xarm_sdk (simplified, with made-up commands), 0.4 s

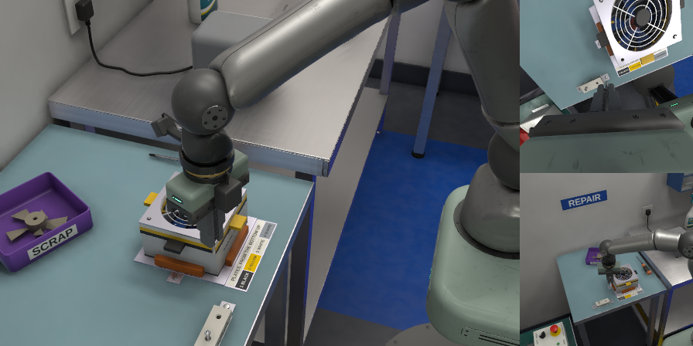R 453 326 943, 0 0 -100, -35 -94 0, 7. Base. Camera 191 894 1586, 24 -72 -65, -95 -32 0
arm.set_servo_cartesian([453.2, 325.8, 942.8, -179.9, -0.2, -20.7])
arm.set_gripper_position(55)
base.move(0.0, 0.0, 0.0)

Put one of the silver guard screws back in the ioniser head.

arm.set_servo_cartesian([477.0, 276.5, 936.5, -180.0, 0.2, -12.7])
arm.set_gripper_position(1)
